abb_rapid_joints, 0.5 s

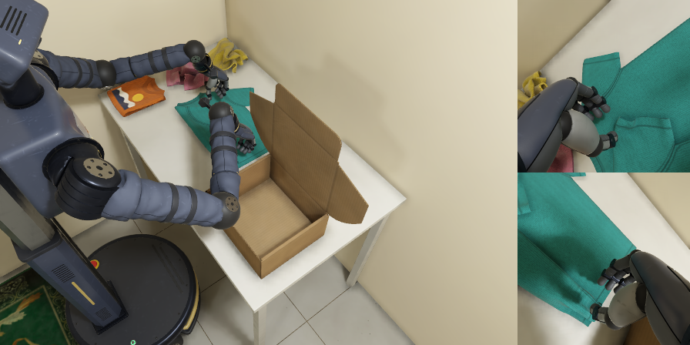R joints 48 19 -65 90 33 -84 52, 527 -34 839, -26 -4 -97, 96 13 -26, 30, tips 15 24 124, 21 69 125, 4 70 125, -12 70 121, -27 72 109. L joints 40 26 -36 79 32 -81 26, 609 220 843, -26 0 -97, -97 0 26, 30, tips 15 -24 124, 21 -69 125, 4 -70 125, -12 -70 122, -28 -71 109. Torso joints 736. Base. Camera 79 -804 1933, 34 48 -81, 81 -58 0
T_ROB_R: MoveAbsJ [48.1,18.8,-65.2,90.4,32.8,-83.9,52.4], vmax, fine, tool0;
T_ROB_R: g_MoveTo 30.0;
T_ROB_R: Set_thumb [15.0,24.5,124.0];
T_ROB_R: Set_index [20.8,69.2,125.2];
T_ROB_R: Set_middle [3.9,69.7,125.1];
T_ROB_R: Set_ring [-12.4,69.5,121.4];
T_ROB_R: Set_little [-27.3,72.2,108.7];
T_ROB_L: MoveAbsJ [40.0,25.9,-35.8,78.8,31.7,-80.8,25.7], vmax, fine, tool0;
T_ROB_L: g_MoveTo 30.5;
T_ROB_L: Set_thumb [15.2,-24.0,124.2];
T_ROB_L: Set_index [21.1,-69.4,125.2];
T_ROB_L: Set_middle [4.0,-69.5,125.4];
T_ROB_L: Set_ring [-12.5,-69.5,121.8];
T_ROB_L: Set_little [-28.1,-71.4,109.2];
Set_torso [736.2];
Set_base [0.0,0.0,0.0];

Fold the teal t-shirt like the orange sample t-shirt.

T_ROB_R: MoveAbsJ [52.0,11.7,-67.4,88.2,23.8,-92.9,65.6], vmax, fine, tool0;
T_ROB_R: g_MoveTo 30.3;
T_ROB_R: Set_thumb [15.2,24.0,124.1];
T_ROB_R: Set_index [20.9,69.1,125.2];
T_ROB_R: Set_middle [3.6,69.8,125.1];
T_ROB_R: Set_ring [-12.4,69.6,121.4];
T_ROB_R: Set_little [-27.5,71.5,108.9];
T_ROB_L: MoveAbsJ [43.2,28.4,-35.7,78.1,37.1,-75.0,15.9], vmax, fine, tool0;
T_ROB_L: g_MoveTo 30.3;
T_ROB_L: Set_thumb [15.2,-24.1,124.2];
T_ROB_L: Set_index [21.1,-70.3,125.6];
T_ROB_L: Set_middle [4.0,-69.8,125.4];
T_ROB_L: Set_ring [-12.5,-69.6,121.8];
T_ROB_L: Set_little [-28.0,-71.5,109.1];
Set_torso [737.4];
